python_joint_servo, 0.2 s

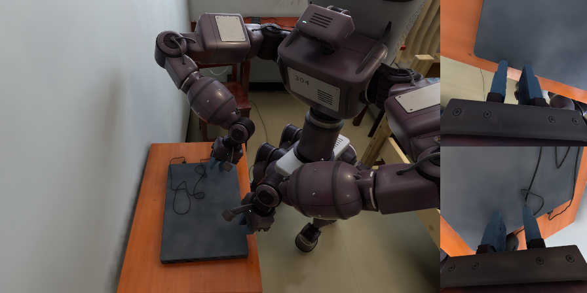R joints 117 49 -107 125 -120 83 58, 580 -110 69, 39 -28 -88, 66 -58 48, 28. L joints 117 61 -108 109 -105 45 -129, 681 124 70, 27 -18 -95, -50 -86 2, 20. Torso joints 136. Camera 1006 363 787, -49 -52 -70, -72 69 -1
right.servo_j([2.038, 0.862, -1.867, 2.178, -2.086, 1.449, 1.019])
right.gripper.move(0.028)
left.servo_j([2.035, 1.063, -1.888, 1.908, -1.825, 0.781, -2.254])
left.gripper.move(0.020)
torso.move(0.136)

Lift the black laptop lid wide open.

right.servo_j([2.063, 0.627, -1.881, 2.111, -2.076, 1.650, 1.165])
right.gripper.move(0.031)
left.servo_j([1.991, 1.124, -1.919, 1.957, -1.933, 0.687, -2.373])
